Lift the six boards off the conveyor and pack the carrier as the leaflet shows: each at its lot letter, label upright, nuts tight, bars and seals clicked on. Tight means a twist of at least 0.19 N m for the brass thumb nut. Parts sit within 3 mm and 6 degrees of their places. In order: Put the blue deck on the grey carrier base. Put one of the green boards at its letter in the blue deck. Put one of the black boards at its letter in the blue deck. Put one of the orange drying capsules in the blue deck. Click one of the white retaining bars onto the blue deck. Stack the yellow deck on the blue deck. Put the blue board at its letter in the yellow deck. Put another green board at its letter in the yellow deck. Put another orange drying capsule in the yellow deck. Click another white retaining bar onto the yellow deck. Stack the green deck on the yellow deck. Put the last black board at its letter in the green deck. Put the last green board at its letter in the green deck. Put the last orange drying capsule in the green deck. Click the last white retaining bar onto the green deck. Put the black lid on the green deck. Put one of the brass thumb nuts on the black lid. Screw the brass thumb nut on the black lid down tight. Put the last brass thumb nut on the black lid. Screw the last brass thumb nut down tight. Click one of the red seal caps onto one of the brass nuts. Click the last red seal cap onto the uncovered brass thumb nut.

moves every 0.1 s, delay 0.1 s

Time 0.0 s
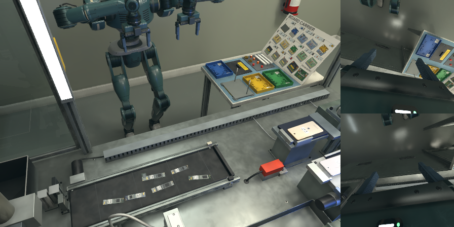C544 R457653523501600500590499543110e384610515 L522661568500600501590500543110e567623626

hold
R500503500 L500503500
R500510500e500509500 L500510500e500509500
R500518500e500518500 L500518500e500518500
R500524499e500524500 L500524500e500523500
R500525500e500524500 L500525500e500524500
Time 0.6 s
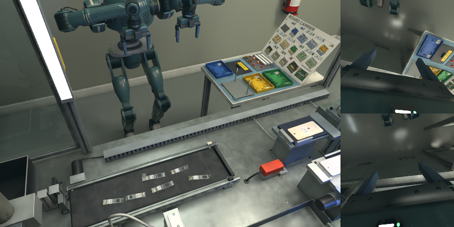C544 R457658523501600500590499544110e384614515 L522667568500600501590500543110e567627626

R500524500e500523500 L500524500e500524500
R500519500e500521500 L500519500e500521500
R500511500e500514501 L500511500e500514499
R500503500
hold
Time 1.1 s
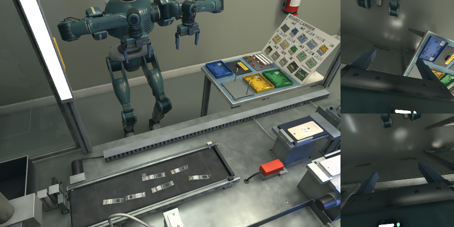C544 R458668523501600500590499543110e383625515 L522676568500600501590499543110e567638626

hold
hold
hold
B503500503
B511499512
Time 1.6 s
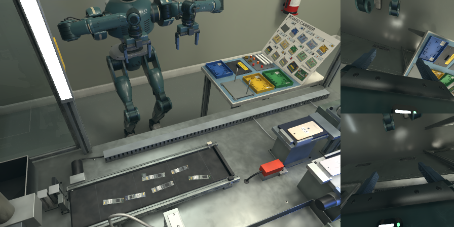C544 R458668523501600500590499544110e384625515 L522676568500600501590500543110e567638626

B521498523
B532498535
B543497546
B551497555
B557497562
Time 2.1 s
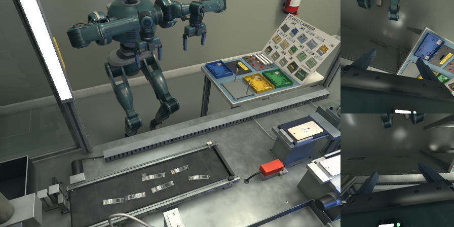C544 R475668512501600500584499554110e399625499 L534676565500600500584500554110e572638627

B563498569
B566498572
B569498576
B568498575
B567498573
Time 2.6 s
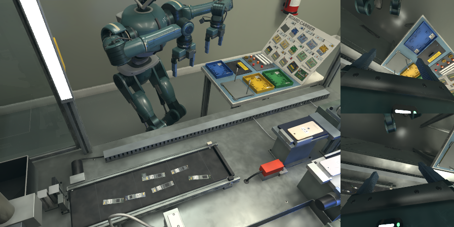C544 R519668496501600500567499574110e447625464 L562676562500600501567500574110e582638631

B564498569
B558497564
B551497557
B544498549
B535498538
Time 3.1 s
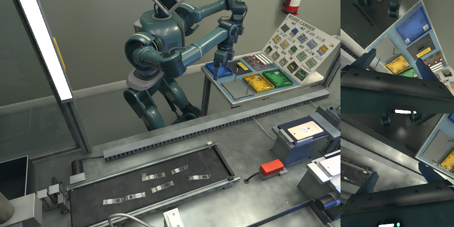C544 R561668492500600500548499588110e501625443 L587676566500600501548500588110e590638638

B524498526
B513499514
hold
hold
hold
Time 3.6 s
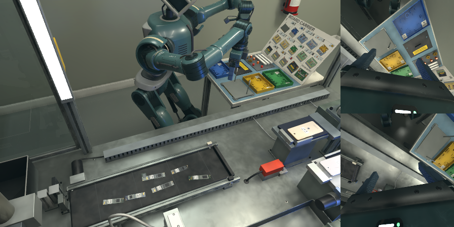C544 R573668492500600500542500591110e521625439 L595676568500600501542500591110e593638641

hold
hold
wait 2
R498501497500504500495 L497503501500502501480
R495502494500509501489 L493507503501504502460
R491503489501516501500 L488512505502508503500
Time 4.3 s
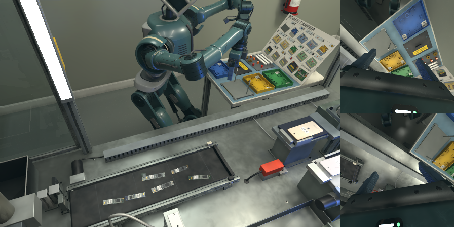C544 R573668492501600500544499590107e520625439 L594677568499600501543500590106e593638641

R487504484501522501495 L483517506502511504460
R484505480501527501500 L479522508503514505462
R482506478501531502494 L476525510504516506460
R481506477501534502500 L474526511505517506460
R481506477501534501495e470502486 L475526511505517506460
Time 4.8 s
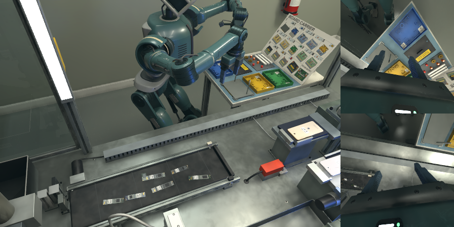C544 R566670483499600502577499564088e511627433 L585686572492599507561500579061e592643643

R481506476502534501500e468503487 L476528510505517505462
R481507476502534501495e467506487 L477529510506517505500
R482507476502534501500e467509488 L480530509507517505500
R482507475502535500494e466510490 L483533508507518505500
R482506476502535500500e466510492 L488532506506516504500
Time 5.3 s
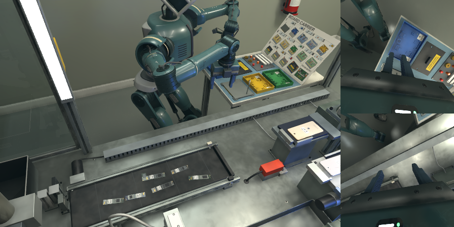C544 R556674471500600507600500506078e494630426 L572701578487597520583500556016e594649640

R482506476502535500495e466510494 L493530505505514503500
R482507476502534500500 L497526503504510502500
R482507476501534499494 L499521501503506501500
R482507475501534499500 L500513500501503500500
R482507475501534499495 L500506500
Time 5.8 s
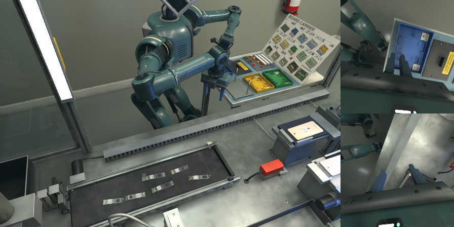C544 R546677458506599509583500445061e475637423 L568716580487594532593500536014e597656634

R482507475501534499500 L500502500
R482507476501534499494 L500501500
R482507475501535498500
R482507475500534498495
R482508475500534498500
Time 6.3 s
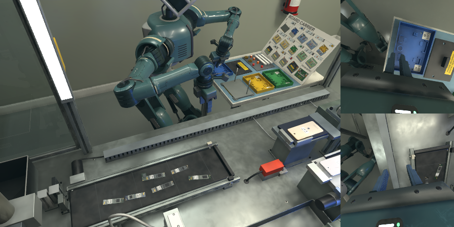C544 R536681445514599505534500406050e458645424 L568718580488594532594500535014e597657634

R482508474500535498495
R482508474500534498500
R481508474499534499494
R482508474499534499500
R482507474499534498500e484511509
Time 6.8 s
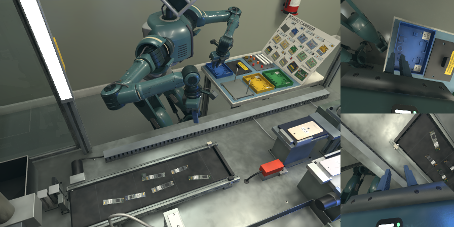C544 R526685431517598495471500404034e444652429 L568718580488594532594500535014e597657634

R481508474498535498500e484512509 Le500498499
R480508474498535499500e486510508
R480508474498535499500e490506507
R480508474498534499497
R480507474497534499497
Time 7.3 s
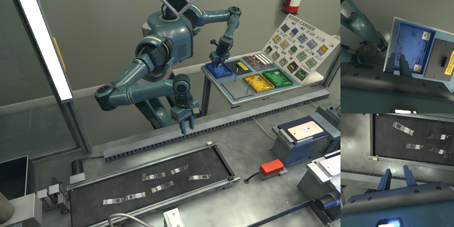C544 R517689419514598484424500435034e437657434 L568718580488594532594500535014e597657634

R479508474497534500500
R479508475498534500500
R479508475498535500500e497504502
R479507475497535500500
R479507476497534501500
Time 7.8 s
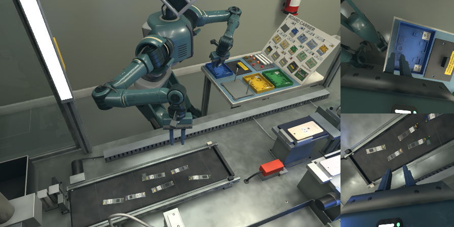C544 R504694404500597474400500500031e434658436 L568718580488594532594500535014e597657634

R479508476498534501500
R479508476498534501500
R479510478497535501500
R480513479497535502500
R482517481498535502500
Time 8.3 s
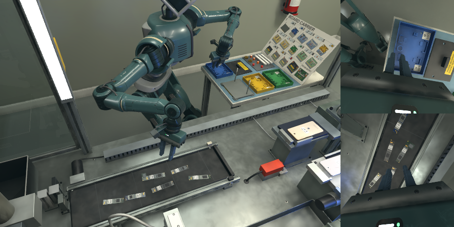C544 R493698391483596476420500559031e435657435 L568718580488594532594500535014e597657634

R485521484499533502500e512497493
R488524490498532502500e511500494
R492524494498529502500
R496522498499521501500
R499519500500513501500
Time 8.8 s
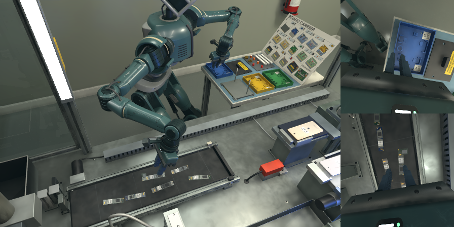C544 R486709384468594489467500594031e440655431 L568718580488594532594500535014e597657634

R500512500500506500500
R500506500
R500502500
R500501500
hold
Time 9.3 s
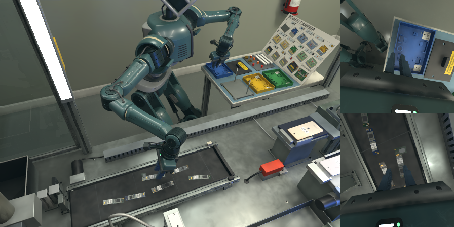C544 R485715384467594493479500598031e443654430 L568718580488594532594500535014e597657634

hold
hold
L497503504
R500501501 L493507507
R498505505 L490512511501499500500
R496510508500499500500 L490516511
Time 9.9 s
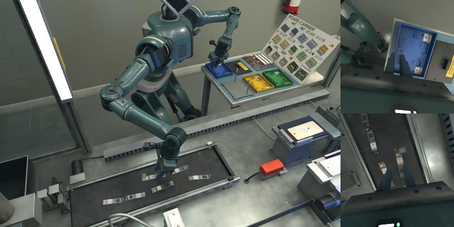C544 R485716384467594493479500598031e442654430 L567720582488594532594500535014e597658635

R496515507 L493517508
R498517504500499500500 L497516503
R499514502 L500512500
R500509500 L500507499
R500504500 L500503500
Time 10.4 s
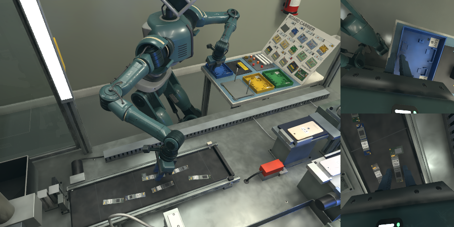C544 R484723387467594493478500597031e441655431 L564728585488594533593500536014e595662637

hold
hold
R500501500500500500482 L500500499500500500486
hold
hold
hold
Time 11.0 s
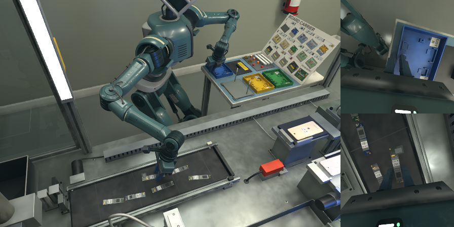C544 R484723387467594492478500597026e441654431 L564728585488594533593500536014e595662637

hold
hold
R500501501500500500493
R500501501500500500504
hold
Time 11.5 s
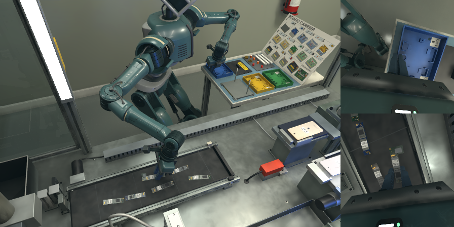C544 R484723387467594492478500597019e441654431 L564728585488594533593500536002e595662637

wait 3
L500494500
L500487501
L500476500500500500500
L500466500e501482501
L501457499e502475501
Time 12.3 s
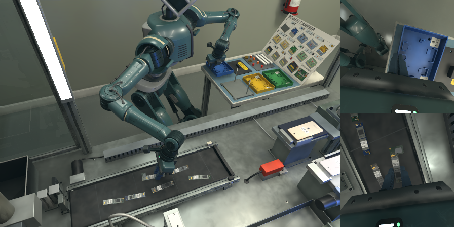C544 R484723387467594492478500597019e441654431 L564723585488594532593500536002e595660637

L504453497
L512455490
L521461481e507475487
Re500501500 L531475472500501500500e509476478
L538488467e509478472
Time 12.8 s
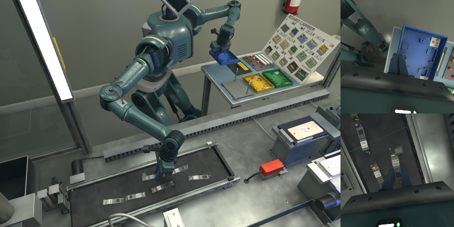C544 R484723387467594492478500597019e441654431 L569700581487594532593500536002e597647635

L540496466e509486472
L541498465e509492470
L542500464e508493468
L541501465e506490467
L539500467e504490467
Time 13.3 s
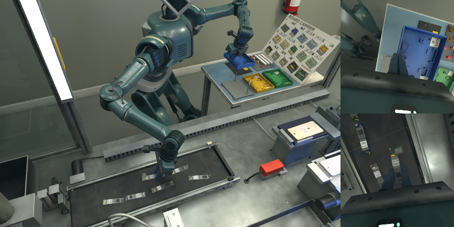C544 R484723387467594492478500597019e441655431 L590697563487594533594501535002e602640620

L535501470499501499500e503494470
L527501476
L520500483
L512501490
L506501495
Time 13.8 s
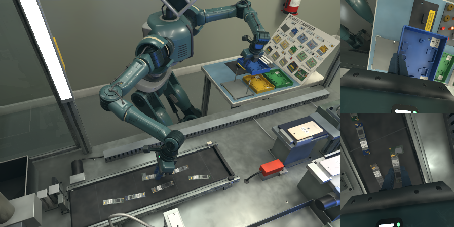C544 R484723387467594492478500597019e441655431 L606697548488594532594501534002e603637605

hold
L501500499
hold
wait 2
L495500497
L488500493
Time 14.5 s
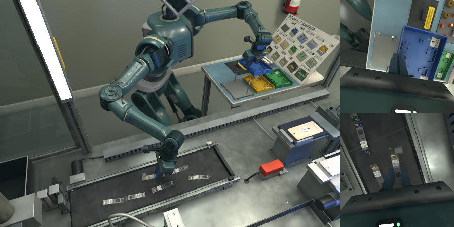C544 R484723387467594492478500597019e441655431 L607697547488594532594500534002e603638604

L478500488501500499500
L471501483
L466502480
L463502479501500500500
L469503483
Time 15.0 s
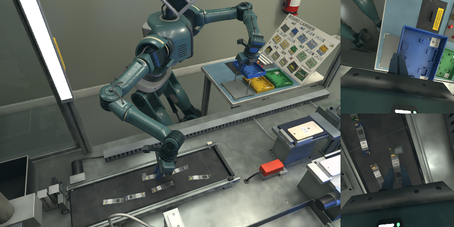C544 R484723387467594492478500597019e441655431 L595698540489594533594499534002e603638597

L476506487e498499484
L487508492
L495510496
L500510499
L501509500
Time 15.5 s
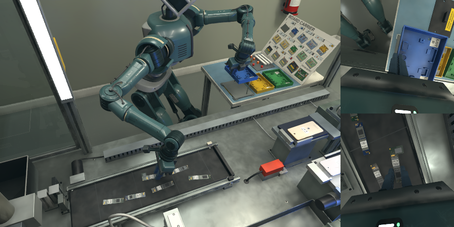C544 R484723387467594492478500597019e441655431 L585701534489594533594499534002e602639590

L500505500
L500503500
hold
hold
hold
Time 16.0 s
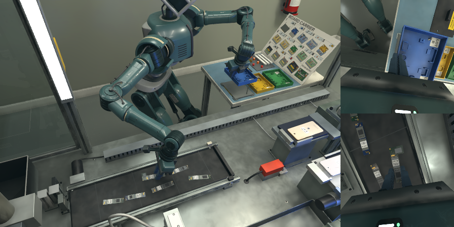C544 R484723387467594492478500597019e441655431 L585704534489594533594499534002e602640590

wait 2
L500501500
L500503500
L500504500
L500505500
L500506500
L500506500
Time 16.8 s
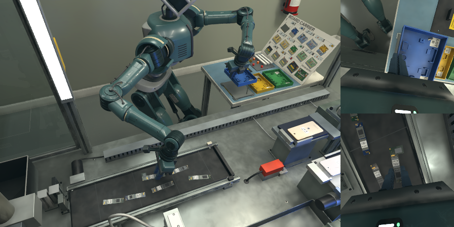C544 R484723387467594492478500597019e441655431 L585706535489594533594499534002e602641590

L500505500
L500505500
L500505500
L500505499
L500504499
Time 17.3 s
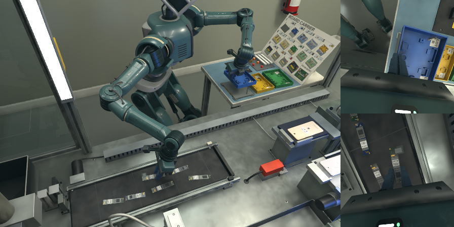C544 R484723387467594492478500597019e441655431 L585709535489594533594499534002e603643590

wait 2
L500500500
hold
L500503500
L500509500
L500518500
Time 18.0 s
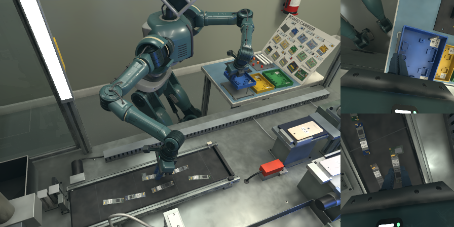C544 R484723387467594492478500597019e441655431 L585711535489594533594499534002e603644589

L500525500
L501527499
L500524499e500511498
L500519500e500506497
L500513500
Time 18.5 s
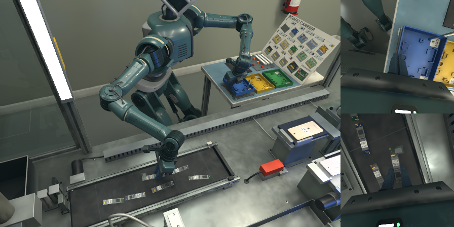C544 R484723387467594492478500597019e441655431 L585723535489594533594499534002e603650588

L501507500
hold
hold
L500500500
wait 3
R499495500 L500500500500500500512
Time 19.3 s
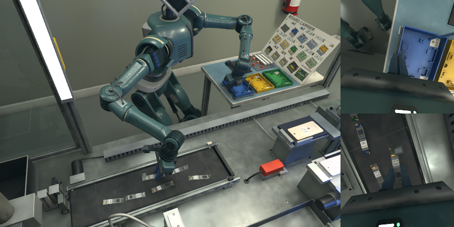C544 R484723387467594492478500597019e441655431 L585726535489594533594499534002e603651587

R501487501 L500499500
R508479508500497500500 L500494500
R517475516500493500500 L500487500
R527477525500485500500 L500475500500501500500
R535482532500478500500 L501464502499503500500
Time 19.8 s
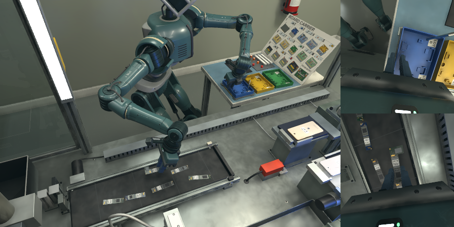C544 R489714391468594489471501596019e440655431 L585722535489594533594499534014e603650588

R539487536501474501500 L506457507497508499500
R540489537501474500500 L513457515496514499500e500472523
R541490537501474500500 L523467527496517499500
R541489537500474500500 L530481537495518499503
R542490538500474500500 L535493542495518499500
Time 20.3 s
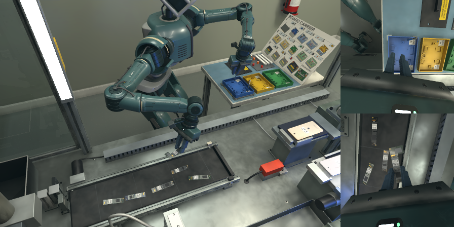C544 R510708410475594476430500571019e447652428 L592702543497596528599499514014e603639599

R542490538501473500500 L536498543495518500500
R542490538501473500500e538483492 L537501543495518500500
R542491539501473500500 L536502543495518500500
R542491539500474499500 L535505543496518501500e484505548
R542494539501474500500 L535507543496518501503e482504543
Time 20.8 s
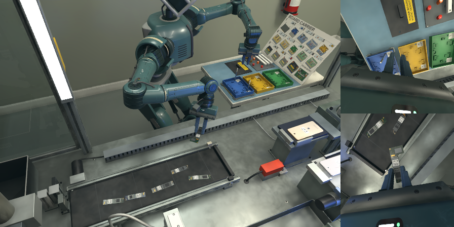C544 R533702431489594467404500529019e466644423 L611702566504598518598499481017e599641627

R543497539501473500500 L535509543496518501500
R543498540501473500500 L535511542495518501500
R542499540500474499500 L534513541495518502500
R543500540500474499500e545490510 L534513542496518502500
R544500541501473499500e546490515 L534514543496518502500
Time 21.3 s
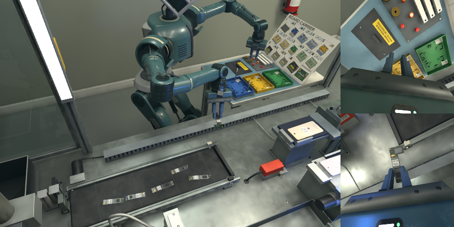C544 R555701452506594466402500481019e491638424 L630708588505600508587500450020e590645647

R543500541501473500500e544493517 L533515542496518502500
R542500540500473500500e541497518 L530518537497517502500
R543500541500473499500e539498520 L525522532497516502500
R543500541501473499500e537500522 L516524520498512502500
R542500542501473500500e535501523 L509522511499507501500
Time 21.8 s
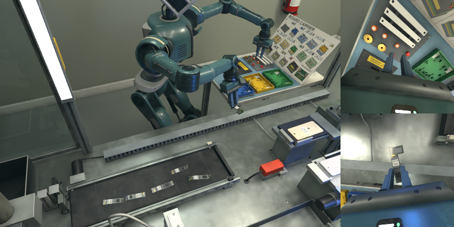C544 R578701473521594473422499437019e515634433 L645718608501600501568500427020e586649653

R539500544500473500500e533500525 L504515503500504500500
R534500546500474499500 L501508501
R525500551501474499500 L500503500500500500500
R516500555501474499500
R506500557500473500500
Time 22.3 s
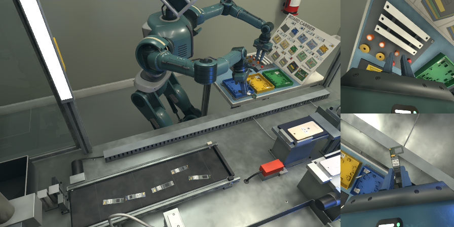C544 R596701499531594487462500408019e533635446 L647723609500600500565500424020e587651652

R498499559500473500500
R494499558501474500500e518499526
R494501558501474500500
R494506557500473500500
R493513555500474500500
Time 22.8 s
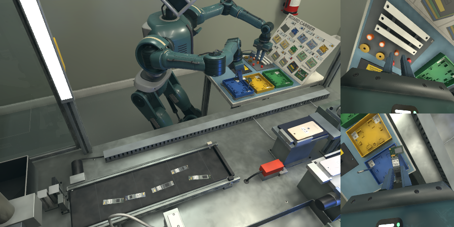C544 R595701527534594501505500400019e543636460 L647723609500600500565500424020e587651652

R494525543501481500500
R496534527501489499500
R498535513501495500500
R499528504500498500500
R500517500
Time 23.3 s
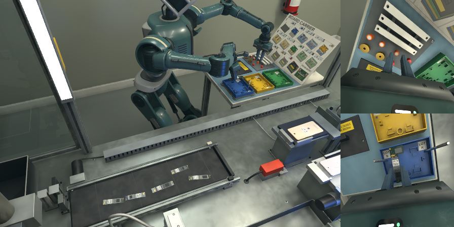C544 R593716546532594512534500406019e550645471 L647723609500600500565500424020e587651652

R500508500
R500503500
hold
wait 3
R500506499501500499500
R501512498501499499500
